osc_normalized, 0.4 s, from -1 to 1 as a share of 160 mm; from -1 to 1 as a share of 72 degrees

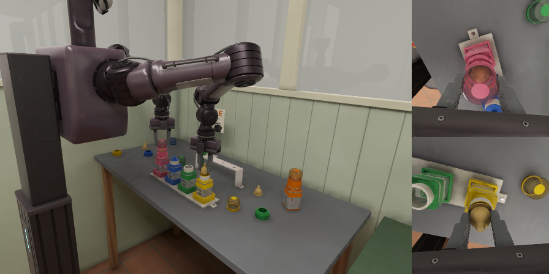R 378 -234 142, 0 0 -100, 25 -97 0, 29. L 401 65 167, 0 1 -100, 89 -45 0, 47. Base. Camera -276 -826 518, 71 65 -27, 68 -73 4

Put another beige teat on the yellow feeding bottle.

[0.000, 0.000, -0.036, 0.001, 0.002, 0.000, 0.13, -0.003, 0.003, -0.100, 0.000, 0.000, 0.000, 0.33, 0.000, 0.000, 0.000]
